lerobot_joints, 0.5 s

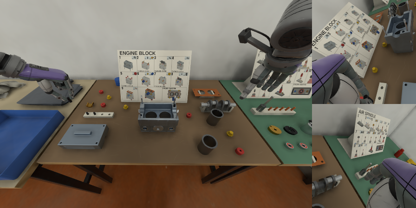R joints 154 65 -112 121 72 -105 108, 469 -335 1044, 0 0 -100, 50 -87 0, 96, tips 15 -12 123, 21 106 124, 4 106 125, -12 107 122. L joints 143 80 -109 98 116 -63 -35, 490 344 995, -1 -1 -100, -66 75 0, 0, tips 15 -35 124, 16 -55 126, 6 -45 63, -10 -44 55. Torso joints 383. Base. Head 0 45. Camera 182 0 1264, 71 0 -71, 0 -100 0
{"right_j1.pos": 154.5, "right_j2.pos": 65.3, "right_j3.pos": -112.0, "right_j4.pos": 120.8, "right_j5.pos": 72.0, "right_j6.pos": -104.8, "right_j7.pos": 108.0, "right_grip.pos": 100, "right_thumb_x.pos": 15.0, "right_thumb_y.pos": -12.1, "right_thumb_z.pos": 123.0, "right_index_x.pos": 21.1, "right_index_y.pos": 105.8, "right_index_z.pos": 124.2, "right_middle_x.pos": 4.0, "right_middle_y.pos": 106.4, "right_middle_z.pos": 125.3, "right_ring_x.pos": -12.5, "right_ring_y.pos": 106.8, "right_ring_z.pos": 121.6, "left_j1.pos": 143.4, "left_j2.pos": 80.1, "left_j3.pos": -108.7, "left_j4.pos": 98.5, "left_j5.pos": 115.7, "left_j6.pos": -63.0, "left_j7.pos": -35.0, "left_grip.pos": 0, "left_thumb_x.pos": 15.0, "left_thumb_y.pos": -35.2, "left_thumb_z.pos": 123.7, "left_index_x.pos": 16.2, "left_index_y.pos": -54.7, "left_index_z.pos": 125.5, "left_middle_x.pos": 6.3, "left_middle_y.pos": -44.8, "left_middle_z.pos": 62.9, "left_ring_x.pos": -10.3, "left_ring_y.pos": -43.5, "left_ring_z.pos": 55.3, "t1.pos": 382.7, "forward.pos": 0.0, "left.pos": 0.0, "turn_left.pos": 0.0, "pan.pos": 0.0, "tilt.pos": 45.0}

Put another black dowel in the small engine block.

{"right_j1.pos": 154.6, "right_j2.pos": 65.3, "right_j3.pos": -112.0, "right_j4.pos": 120.8, "right_j5.pos": 72.0, "right_j6.pos": -104.8, "right_j7.pos": 108.0, "right_grip.pos": 100, "right_thumb_x.pos": 14.9, "right_thumb_y.pos": -12.0, "right_thumb_z.pos": 123.1, "right_index_x.pos": 21.1, "right_index_y.pos": 105.6, "right_index_z.pos": 124.3, "right_middle_x.pos": 3.9, "right_middle_y.pos": 106.3, "right_middle_z.pos": 125.3, "right_ring_x.pos": -12.6, "right_ring_y.pos": 106.7, "right_ring_z.pos": 121.6, "left_j1.pos": 140.3, "left_j2.pos": 69.5, "left_j3.pos": -106.4, "left_j4.pos": 106.7, "left_j5.pos": 119.7, "left_j6.pos": -59.5, "left_j7.pos": -36.1, "left_grip.pos": 0, "left_thumb_x.pos": 17.0, "left_thumb_y.pos": -48.0, "left_thumb_z.pos": 119.5, "left_index_x.pos": 18.3, "left_index_y.pos": -41.7, "left_index_z.pos": 120.0, "left_middle_x.pos": 6.2, "left_middle_y.pos": -44.8, "left_middle_z.pos": 62.6, "left_ring_x.pos": -10.2, "left_ring_y.pos": -43.0, "left_ring_z.pos": 55.7, "t1.pos": 382.1, "forward.pos": 0.1, "left.pos": -0.1, "turn_left.pos": 0.0, "pan.pos": 0.0, "tilt.pos": 44.9}
